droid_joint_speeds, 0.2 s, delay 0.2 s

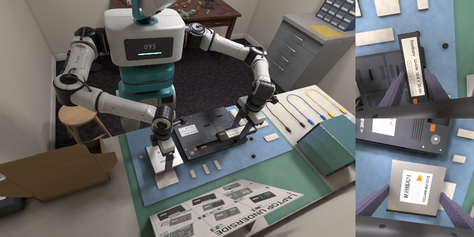R joints 92 12 -99 79 -87 81 -30, 497 -23 918, 1 0 -100, 99 12 1, 127. L joints 76 60 -70 95 -96 99 129, 477 348 961, 0 -1 -100, 100 9 0, 49. Torso joints 385. Base. Camera 850 -126 1631, -58 25 -77, 28 95 9

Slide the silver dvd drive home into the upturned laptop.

[-0.01, 0.06, -0.05, 0.66, -0.13, -0.04, 0.53, 0.14, 0.00, 0.00, 0.00, -0.01, 0.00, 0.00, 0.00, 0.71, 0.000, 0.000, 0.000, 0.00]
